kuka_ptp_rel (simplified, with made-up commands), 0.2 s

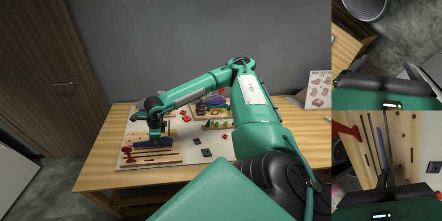R joints 108 51 -114 131 -89 73 18, 430 -194 98, 3 4 -100, 87 -49 0, 5. L joints 116 74 -95 123 107 -102 51, 432 364 255, 0 0 -100, 0 100 0, 110. Torso joints 543. Base. Head -34 39. Camera 125 -48 565, 64 -44 -63, -57 -82 0

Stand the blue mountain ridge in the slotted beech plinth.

R: PTP_REL {A1 -0.37, A2 -0.19, A3 -0.12, A4 -0.01, A5 -0.45, A6 -0.22, A7 0.26}
R: GRIP(0.3)
